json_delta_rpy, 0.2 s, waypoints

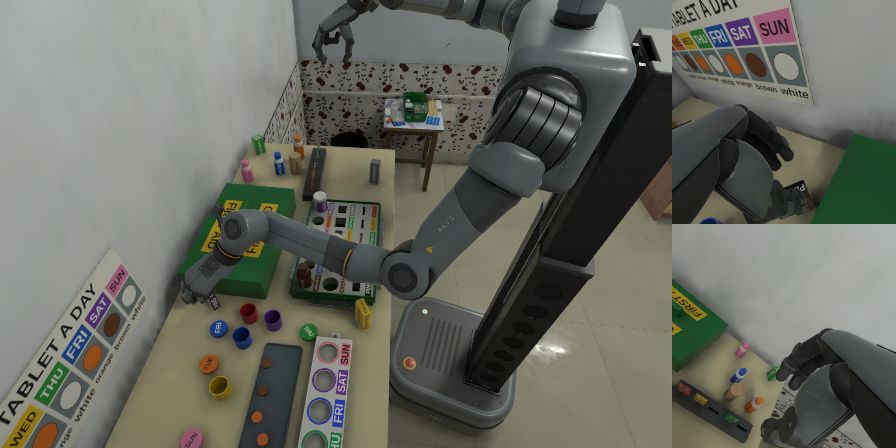R 561 -200 401, 0 0 -100, 95 30 0, 44, tips 17 17 123, 26 76 124, 6 77 124, -13 40 66. L 644 416 94, 29 -11 -95, -36 -93 0, 32, tips 17 -23 123, 26 -71 125, 6 -71 125, -13 -40 67. Base. Camera 147 749 833, 28 -63 -73, -92 -39 -2

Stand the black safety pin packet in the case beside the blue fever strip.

{"right": {"position": {"x": -0.3, "y": -0.8, "z": -0.5}, "rotation": {"roll": -0.1, "pitch": 0.0, "yaw": 0.6}, "thumb": {"thumb_x": 0.1, "thumb_y": 0.0, "thumb_z": 0.0}, "index": {"index_x": 0.2, "index_y": 0.0, "index_z": 0.0}, "middle": {"middle_x": 0.0, "middle_y": -0.8, "middle_z": -0.1}, "ring": {"ring_x": -0.2, "ring_y": 0.1, "ring_z": -0.4}}, "left": {"position": {"x": -0.7, "y": -0.5, "z": -7.5}, "rotation": {"roll": 0.2, "pitch": 0.1, "yaw": -0.7}, "grip": 0.34, "thumb": {"thumb_x": 0.1, "thumb_y": 0.3, "thumb_z": 0.1}, "index": {"index_x": 0.1, "index_y": 0.6, "index_z": -0.3}, "middle": {"middle_x": 0.0, "middle_y": 0.6, "middle_z": -0.4}, "ring": {"ring_x": 0.0, "ring_y": 0.0, "ring_z": 0.1}}, "base": {"forward": -0.2, "left": 0.0, "turn_left": 0.0}}
